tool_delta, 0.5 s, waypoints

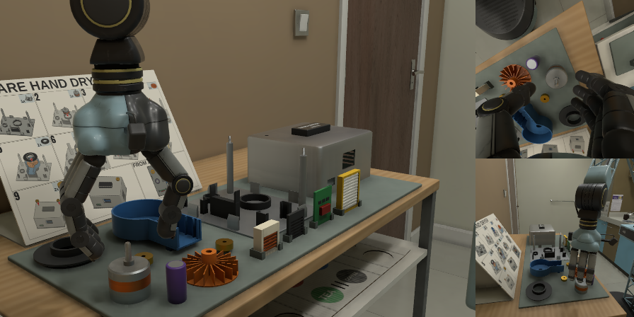R -143 239 608, 1 100 0, -94 1 -34, 72, tips 0 -49 176, 30 46 178, 0 46 178, -30 46 178. Camera 339, 0 24 97, 100 1 0

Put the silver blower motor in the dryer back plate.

R505505551499500501501t500500501i500500501m500500501r500500501
